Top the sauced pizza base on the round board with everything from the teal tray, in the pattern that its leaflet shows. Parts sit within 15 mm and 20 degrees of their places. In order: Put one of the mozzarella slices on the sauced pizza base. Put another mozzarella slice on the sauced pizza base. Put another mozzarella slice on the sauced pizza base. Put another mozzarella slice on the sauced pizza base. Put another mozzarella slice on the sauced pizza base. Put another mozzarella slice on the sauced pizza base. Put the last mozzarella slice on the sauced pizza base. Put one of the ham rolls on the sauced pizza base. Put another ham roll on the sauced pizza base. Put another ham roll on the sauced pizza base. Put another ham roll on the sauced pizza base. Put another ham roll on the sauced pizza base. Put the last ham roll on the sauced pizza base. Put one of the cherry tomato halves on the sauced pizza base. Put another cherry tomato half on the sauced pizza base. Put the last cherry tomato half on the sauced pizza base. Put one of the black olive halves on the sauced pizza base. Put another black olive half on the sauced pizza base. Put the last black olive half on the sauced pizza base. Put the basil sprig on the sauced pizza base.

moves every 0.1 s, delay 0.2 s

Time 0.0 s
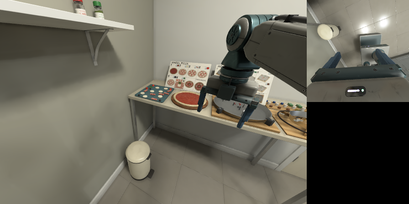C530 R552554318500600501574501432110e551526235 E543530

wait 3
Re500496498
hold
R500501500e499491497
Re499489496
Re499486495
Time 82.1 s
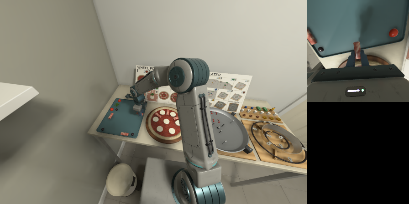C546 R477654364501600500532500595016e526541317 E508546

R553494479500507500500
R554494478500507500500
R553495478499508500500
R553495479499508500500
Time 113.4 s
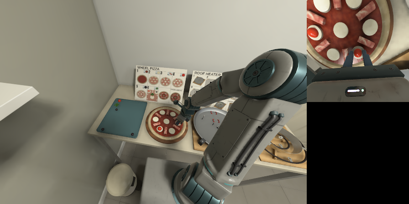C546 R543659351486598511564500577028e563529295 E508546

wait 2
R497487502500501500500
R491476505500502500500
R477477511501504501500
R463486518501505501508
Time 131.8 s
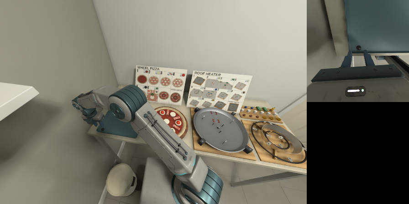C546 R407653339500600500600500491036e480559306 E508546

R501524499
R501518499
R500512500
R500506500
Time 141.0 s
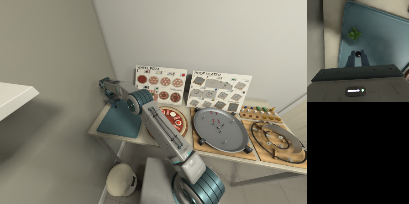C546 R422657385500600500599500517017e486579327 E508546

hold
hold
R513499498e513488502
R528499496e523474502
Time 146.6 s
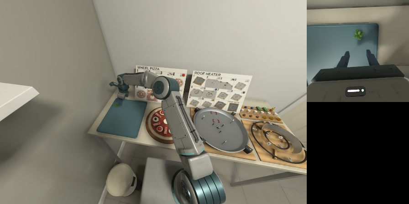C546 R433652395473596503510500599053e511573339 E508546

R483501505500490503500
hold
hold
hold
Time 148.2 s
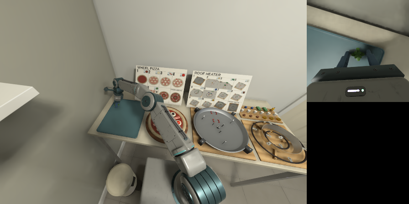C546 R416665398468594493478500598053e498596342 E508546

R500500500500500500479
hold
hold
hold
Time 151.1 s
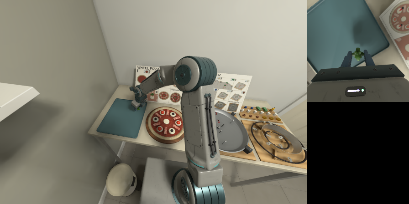C546 R468651377474594521564500577036e530541317 E508546

R537497485500520499500
R537498484500520499500
R538498484500519500500
R537498485500519500500
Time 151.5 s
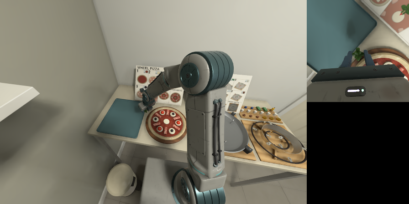C546 R484650371481594528583500556036e530533306 E508546

R537498485499519499500
R537498484499519499500
R538499485500519499500
R538501485500519500500
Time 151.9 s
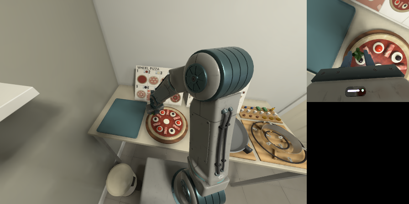C546 R499650365490594531595500531036e531528297 E508546

R537503485500519500500
R536505485500520499500
R530512488500520499500
R522518491500518499500
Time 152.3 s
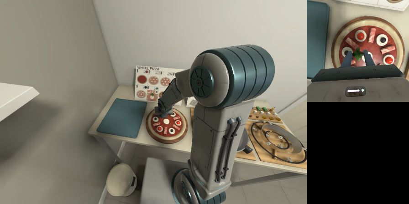C546 R515651359498594533600501504036e531525290 E508546

R513519496500511499500
R505514498500504499510
R501508499500501500509
hold
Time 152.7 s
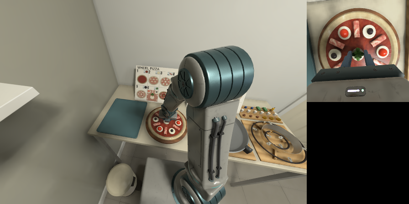C546 R523657355506594533599500483036e526526291 E508546

hold
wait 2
R500489500499499500500
R500477500498497500500
R501465500496494501500
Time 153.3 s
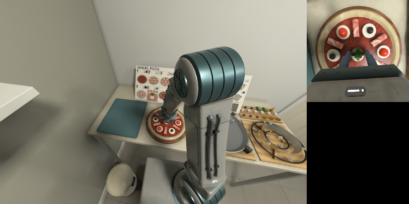C546 R523658355506594533599500483045e524527293 E508546

R500459500493491501540
R499456500491488501540
R498456499490487501540
R499456498490488501524
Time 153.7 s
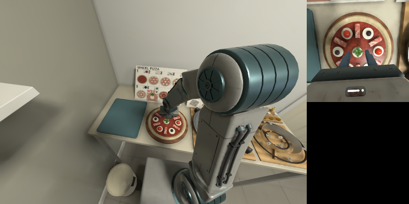C546 R523646355503596528600499491057e534523284 E508546

R499456497490488500500
R499456495491488500500
R498459492491488499500
R498470487491488499500
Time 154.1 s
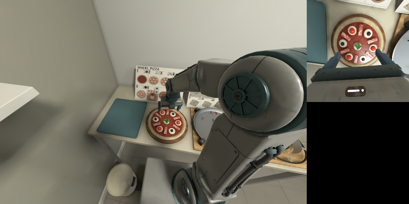C546 R523630355499599516600500506110e538521275 E508546

R497484485491489498500
R498494489494493499500
hold
hold
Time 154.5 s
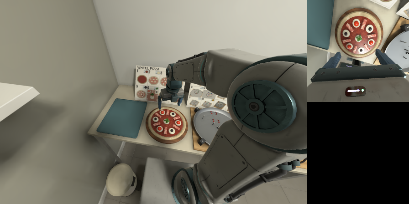C546 R522615350499600502597500526110e539520271 E508546

hold
hold
hold
hold
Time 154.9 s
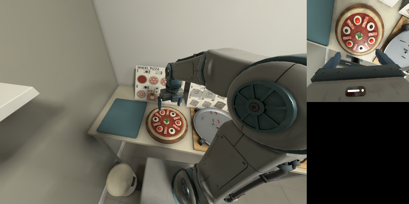C546 R522614348500600500596500528110e539520270 E508546

hold
hold
hold
hold
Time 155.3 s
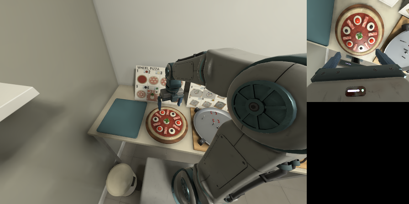C546 R522614349500600500596500528110e539520271 E508546

hold
hold
hold
hold
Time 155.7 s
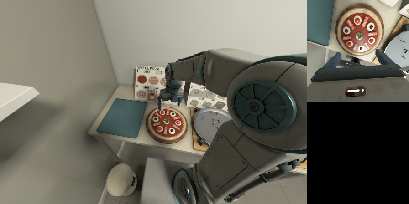C546 R522614349500600500596500528110e539520271 E508546

done
